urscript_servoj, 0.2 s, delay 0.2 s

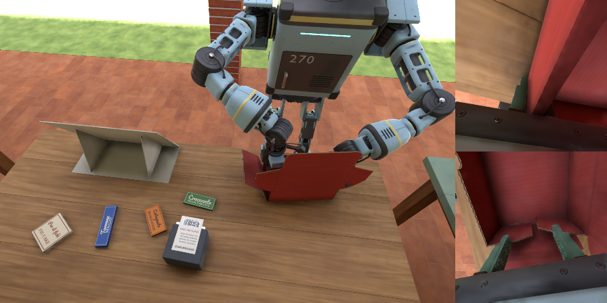R joints 105 28 -112 93 88 -68 -40, 483 -135 90, 1 1 -100, 96 27 1, 69. L joints 86 23 -98 85 90 -77 70, 413 90 20, -28 -6 -96, 16 -99 2, 13. Torso joints 483. Base. Camera 1016 -225 867, -61 -8 -79, -13 99 0
servoj([1.8345, 0.4861, -1.9498, 1.6194, 1.5408, -1.1812, -0.7016]) # right
rq_move(95) # right
servoj([1.5027, 0.4073, -1.7132, 1.4890, 1.5650, -1.3512, 1.2294]) # left
rq_move(224) # left
set_torso([0.483])
set_base([0.000, 0.000, 0.0000])

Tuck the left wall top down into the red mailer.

servoj([1.8285, 0.4910, -1.9582, 1.6236, 1.5283, -1.1722, -0.6945]) # right
rq_move(91) # right
servoj([1.5010, 0.3870, -1.7227, 1.4184, 1.6551, -1.3822, 1.1655]) # left
rq_move(225) # left
set_torso([0.481])
set_base([0.000, 0.000, -0.0002])
